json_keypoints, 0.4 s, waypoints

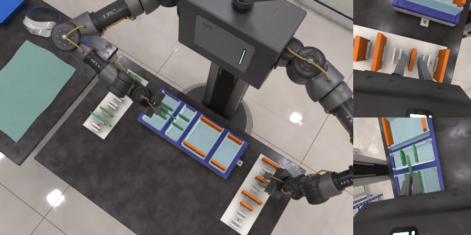R 328 -108 99, -22 46 -86, 97 1 -24, 5. L 326 391 35, 0 -44 -90, -100 0 0, 30. Base. Camera 712 204 1454, -27 -18 -95, -57 82 1
{"right": {"points": [354.2, -162.7, 202.3, 316.2, -108.2, 101.6, 340.4, -107.9, 95.7]}, "left": {"points": [325.9, 443.1, 142.7, 301.4, 390.6, 34.7, 351.0, 390.8, 34.7]}, "base": [0.0, 0.0, 0.000]}

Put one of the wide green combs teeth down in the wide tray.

{"right": {"points": [342.1, -15.6, 196.3, 291.2, 39.8, 102.2, 309.7, 40.3, 94.6]}, "left": {"points": [326.0, 443.0, 142.7, 301.1, 390.5, 34.8, 350.7, 390.7, 34.7]}}
